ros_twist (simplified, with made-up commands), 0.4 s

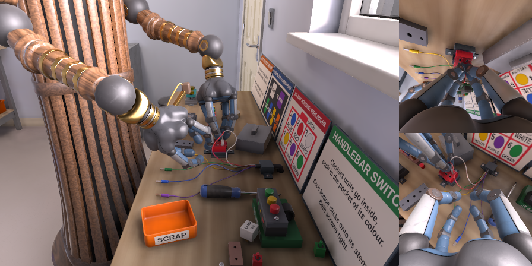R 503 125 906, -2 73 -68, 72 -46 -52, 36, tips 0 -28 178, 28 0 179, 0 28 179, -28 0 179. L 431 265 883, 43 -16 -89, -34 88 -32, 1, tips 0 8 181, 9 -2 183, 0 -13 180, -13 0 180. Base. Camera 1070 -254 1275, -75 51 -43, 57 82 -1

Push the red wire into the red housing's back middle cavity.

right_twist: {linear: {x: 0.000, y: -0.001, z: 0.000}, angular: {x: 0.00, y: 0.00, z: 0.00}}
right_gripper: {position: 0.036}
right_thumb: {thumb_x: 0.000, thumb_y: 0.000, thumb_z: 0.000}
right_index: {index_x: 0.000, index_y: 0.000, index_z: 0.000}
right_middle: {middle_x: 0.000, middle_y: 0.000, middle_z: 0.000}
right_ring: {ring_x: 0.000, ring_y: 0.000, ring_z: 0.000}
left_twist: {linear: {x: -0.004, y: 0.001, z: 0.008}, angular: {x: 0.00, y: 0.00, z: 0.00}}
left_gripper: {position: 0.000}
left_thumb: {thumb_x: 0.000, thumb_y: 0.024, thumb_z: 0.006}
left_index: {index_x: 0.027, index_y: 0.000, index_z: 0.009}
left_middle: {middle_x: -0.001, middle_y: -0.017, middle_z: 0.008}
left_ring: {ring_x: -0.018, ring_y: 0.000, ring_z: 0.006}
cmd_vel: {linear: {x: 0.000, y: 0.000}, angular: {z: 0.000}}
